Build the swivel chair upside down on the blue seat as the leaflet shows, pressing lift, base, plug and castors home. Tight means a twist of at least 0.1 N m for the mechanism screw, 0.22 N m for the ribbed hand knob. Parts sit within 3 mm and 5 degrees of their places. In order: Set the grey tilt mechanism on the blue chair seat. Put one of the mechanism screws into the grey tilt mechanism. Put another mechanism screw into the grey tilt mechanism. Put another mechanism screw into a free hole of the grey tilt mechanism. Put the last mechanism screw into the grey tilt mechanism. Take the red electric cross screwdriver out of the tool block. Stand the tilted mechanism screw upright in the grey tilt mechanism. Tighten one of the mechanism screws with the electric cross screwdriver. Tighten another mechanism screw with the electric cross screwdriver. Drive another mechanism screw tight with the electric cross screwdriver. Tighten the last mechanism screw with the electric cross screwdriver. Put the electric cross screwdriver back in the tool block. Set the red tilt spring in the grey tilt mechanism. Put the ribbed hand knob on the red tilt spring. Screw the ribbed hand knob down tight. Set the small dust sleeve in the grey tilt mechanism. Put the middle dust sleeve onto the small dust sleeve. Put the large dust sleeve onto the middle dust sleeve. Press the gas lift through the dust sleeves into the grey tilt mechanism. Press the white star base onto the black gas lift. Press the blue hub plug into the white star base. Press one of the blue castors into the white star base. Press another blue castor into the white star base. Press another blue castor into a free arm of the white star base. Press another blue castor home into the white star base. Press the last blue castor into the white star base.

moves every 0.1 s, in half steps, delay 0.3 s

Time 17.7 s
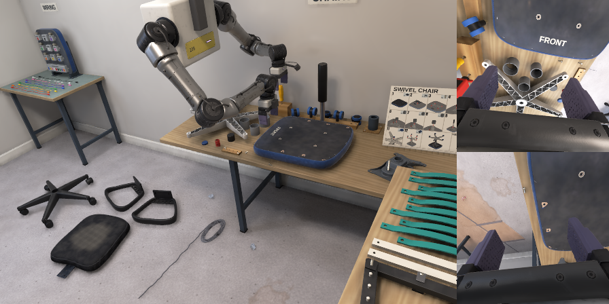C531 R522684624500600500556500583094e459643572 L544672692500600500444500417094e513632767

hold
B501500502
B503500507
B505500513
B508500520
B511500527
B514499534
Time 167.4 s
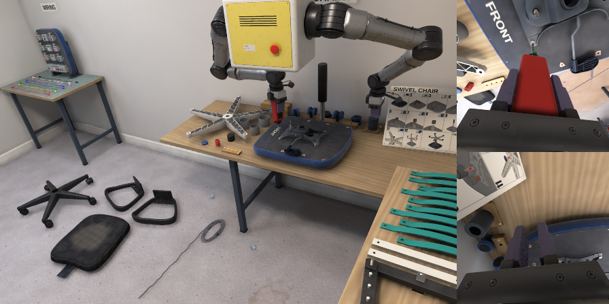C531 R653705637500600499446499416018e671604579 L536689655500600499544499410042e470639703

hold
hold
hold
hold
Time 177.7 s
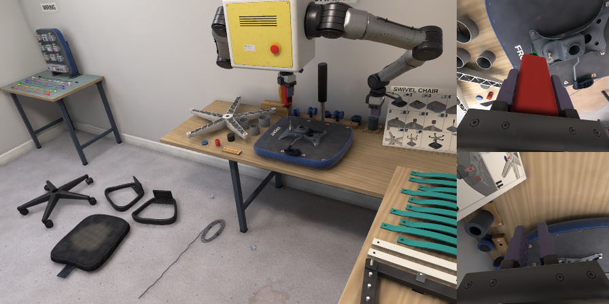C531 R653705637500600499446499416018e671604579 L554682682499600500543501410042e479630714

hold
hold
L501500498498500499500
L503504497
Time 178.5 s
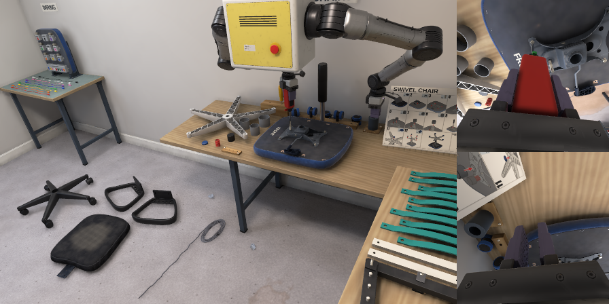C531 R653705637500600499446499416018e671604579 L555688683499600500543500410042e480632713

L501510498
hold
hold
hold
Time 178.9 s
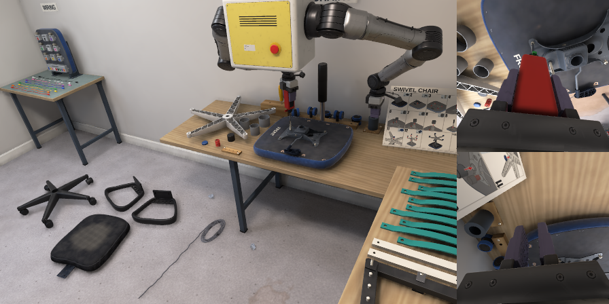C531 R653705637500600499446499416018e671604579 L555688683499600500543501410042e480632712

L501512498
hold
hold
hold
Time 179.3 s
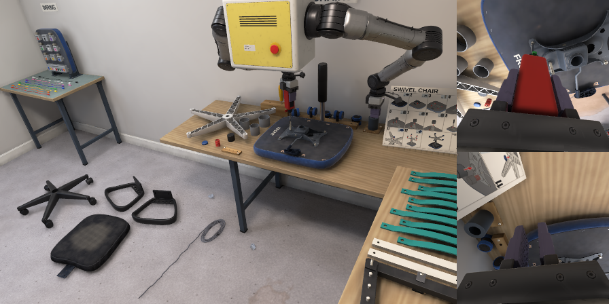C531 R653705637500600499446499416018e671604579 L555688683499600500543501410042e480632712

hold
hold
hold
L501510498
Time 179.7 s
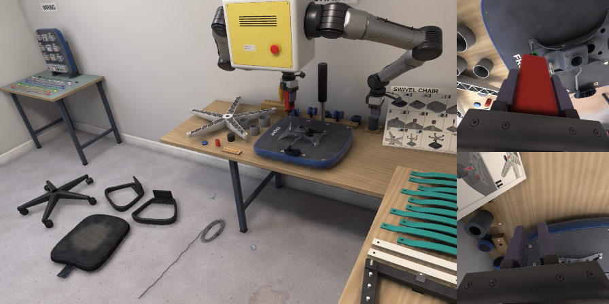C531 R653705637500600499446499416018e671604579 L555689683499600500543501410042e480632712

hold
L501510498
hold
hold
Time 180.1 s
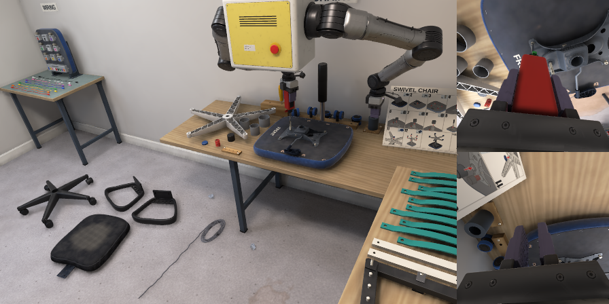C531 R653705637500600499446499416018e671604579 L555689683499600500543501410042e480632712

hold
L501510498
hold
hold
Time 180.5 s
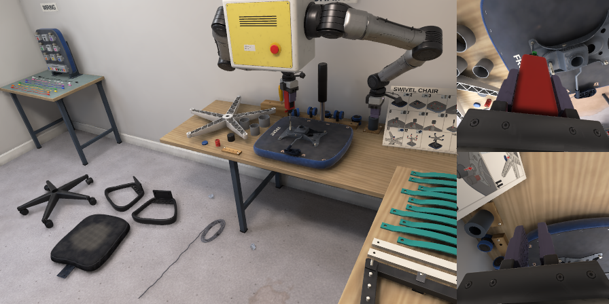C531 R653705637500600499446499416018e671604579 L555689683499600500543501410042e480632712

hold
hold
L501510498
hold
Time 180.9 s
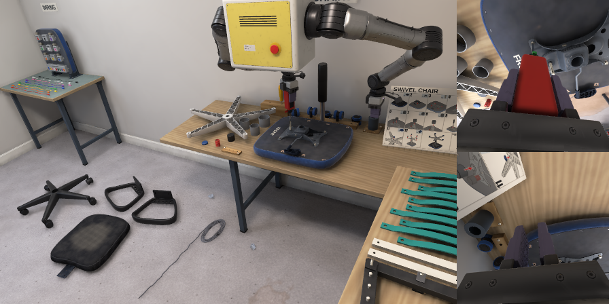C531 R653705637500600499446499416018e671604579 L555689683499600500543501410042e480632712

hold
hold
hold
hold
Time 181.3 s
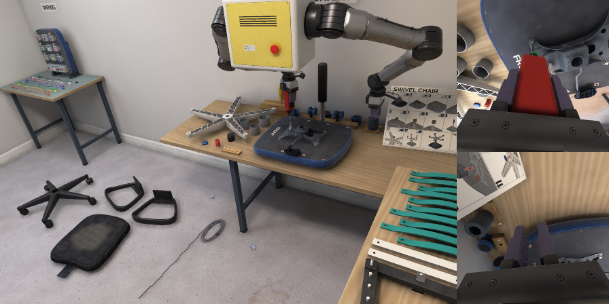C531 R653705637500600499446499416018e671604579 L555689683499600500543501410042e480632712

hold
L501510498
hold
hold
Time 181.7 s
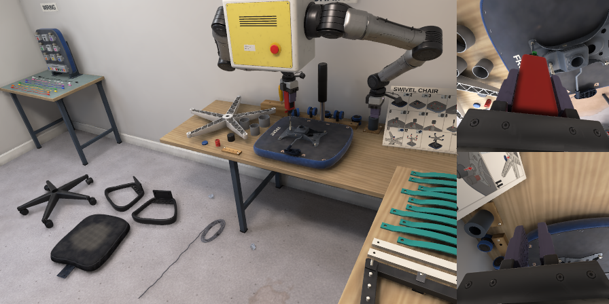C531 R653705637500600499446499416018e671604579 L555690683499600500544501410042e480633712

L501508498499502497500
hold
hold
hold
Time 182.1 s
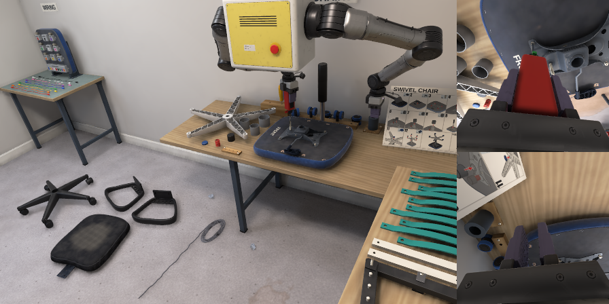C531 R653705637500600499446499416018e671604579 L555690683499600500544501410042e480633712

L501510498
hold
hold
L501504498
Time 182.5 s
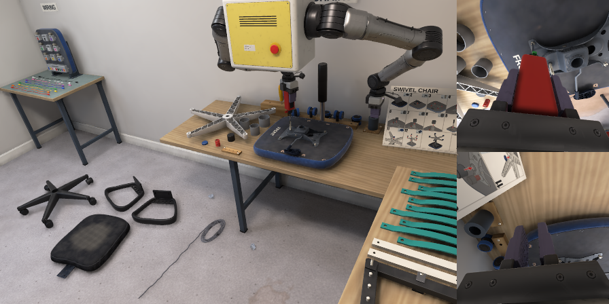C531 R653705637500600499446499416018e671604579 L555690683499600500545500411042e480633712

L499498497499500497500
L499496497499496497500
L501494498498492499500
L503486499
L503480499
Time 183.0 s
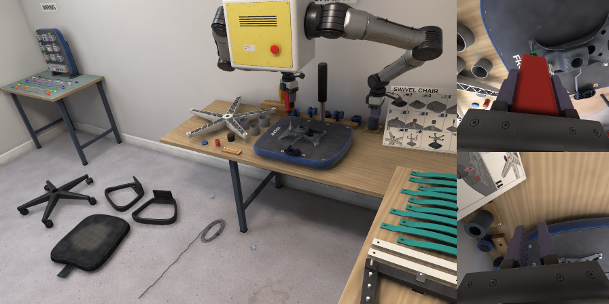C531 R653705637500600499446499416018e671604579 L555690683500600500545500411042e479633711

L500472500
L505464498
L535452484496500500500
L565444466494500500500
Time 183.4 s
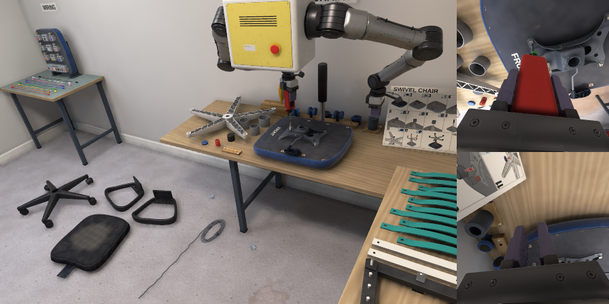C531 R653705637500600499446499416018e671604579 L555687682500600499548499412042e479632712

L586452452496500500500e596506491
L591468446497502501500e606506482
L589486443500504500500e607508470
L588500441502504501500e602510461
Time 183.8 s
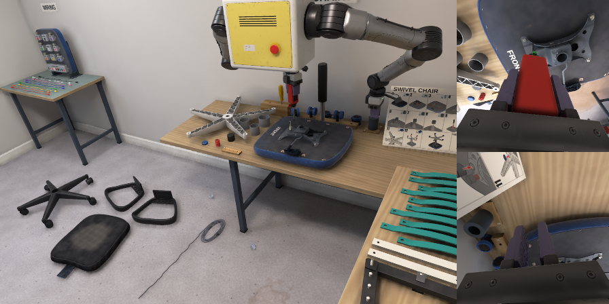C531 R653705637500600499446499416018e671604579 L565676677500600497548497412042e493632712

L587518440504506500500
L582532445505506498500
L562544458503506497500
L537546472
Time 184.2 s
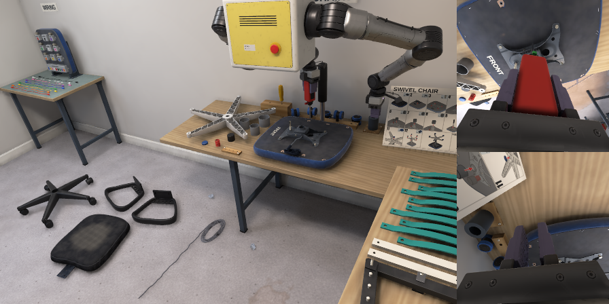C531 R653705637500600499446499416018e671604580 L584675665499600497546498411042e516635703

L516536487501502498500
L503522497501502498500
L499508502
hold
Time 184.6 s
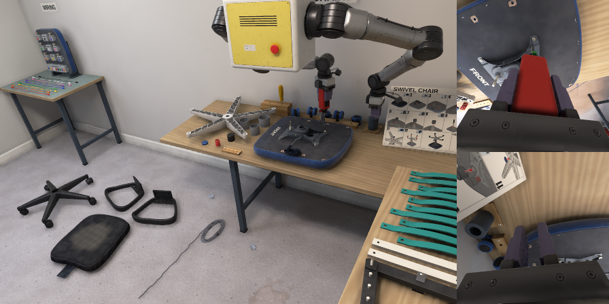C531 R653705637500600499446499416018e671604579 L596684656500600499543499410042e525637695

hold
hold
L501502503
L500506504500498500500
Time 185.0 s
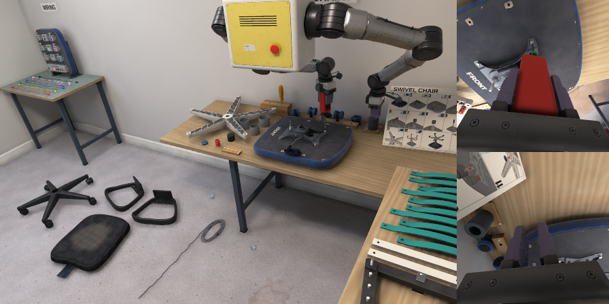C531 R653705637500600499446499416018e671604579 L596686656501600500542499409042e524638695

L499508504
L499508502
L500510500
L500512500
hold
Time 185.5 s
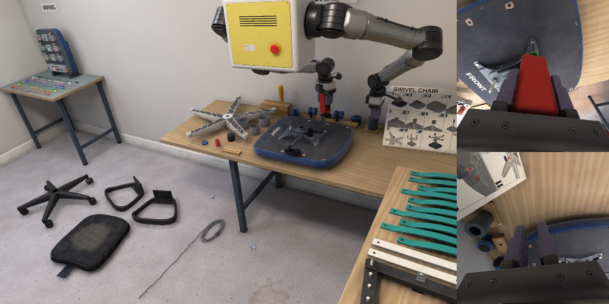C531 R653705637500600499446499416018e671604579 L596688657501600500543499410042e524638695

hold
L498512499
hold
hold
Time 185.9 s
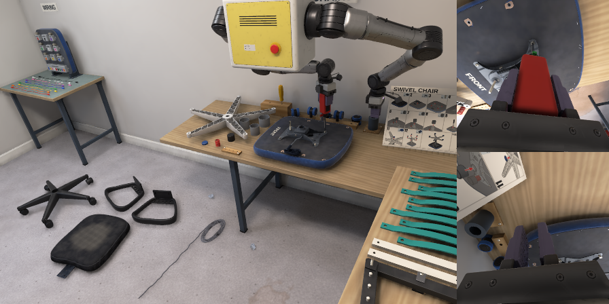C531 R653705637500600499446499416018e671604580 L597688657500600499543499410042e524638694

hold
hold
hold
hold
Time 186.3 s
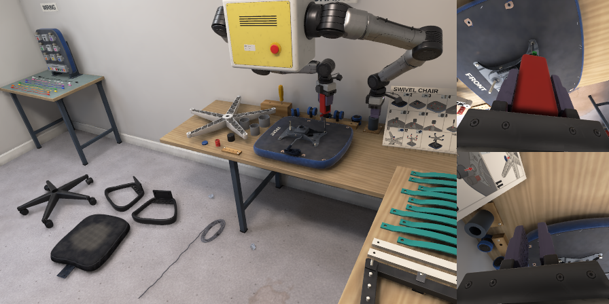C531 R653705637500600499446499416018e671604580 L597688657500600499543500410042e524638694

hold
hold
L500512500
hold
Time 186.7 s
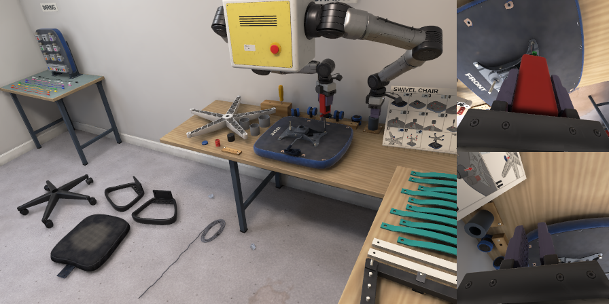C531 R653705637500600499446499416018e671604579 L597689657500600499543499410042e524638694

hold
L497510501501500498500
L497510501
hold
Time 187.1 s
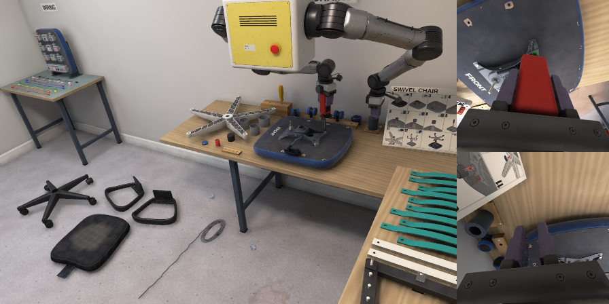C531 R653705637500600499446499416018e671604579 L597689657499600499543500410042e524638694

L498510499
hold
hold
L497510501
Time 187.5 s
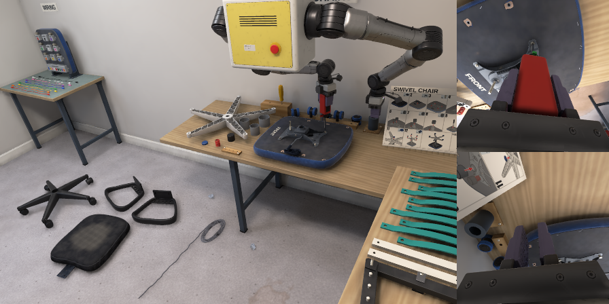C531 R653705637500600499446499416018e671604579 L597689657500600499543499410042e524638694

hold
hold
L498510499
hold
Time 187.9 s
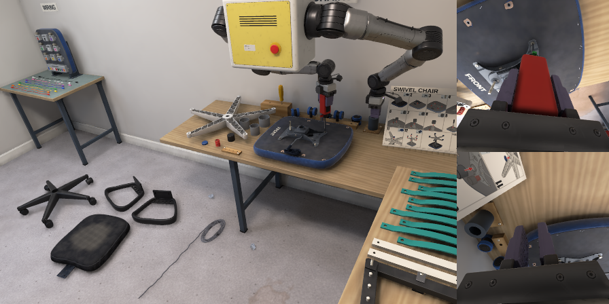C531 R653705637500600499446499416018e671604579 L597689657500600499543499410042e524638694

hold
hold
hold
L499510502
